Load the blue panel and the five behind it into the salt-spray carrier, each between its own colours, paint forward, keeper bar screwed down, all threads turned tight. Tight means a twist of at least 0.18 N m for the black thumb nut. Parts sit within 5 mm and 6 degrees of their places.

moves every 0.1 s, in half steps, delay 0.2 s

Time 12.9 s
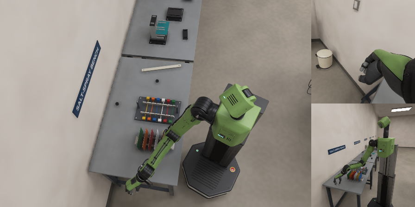C563 R440921301499596474406490467014t515532624i521561626m504561626r488562622e499885387

B515501570
B514501565
B513501561
B512501553
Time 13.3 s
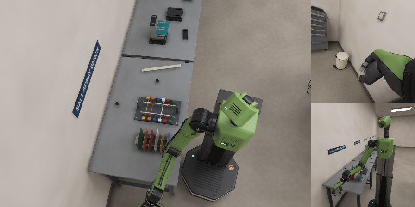C563 R459920268504596474415490448014t515532624i521561626m504561626r488562622e500885364

R500500500 B511501547
B509501539
R500498502 B507501532
B505501524
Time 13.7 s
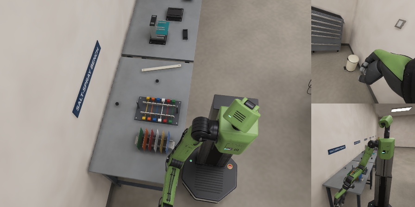C563 R476921247508596475423490437014t515532624i521561626m504561626r488562622e503885348

R499498504 B503501516
hold
R498500502 B497501501
B490501498
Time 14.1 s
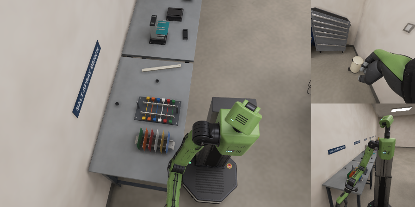C563 R482920241509597475426490433014t515532624i521561626m504561626r488562622e504885343

B480501496
B471501495
B463501495
B456500494
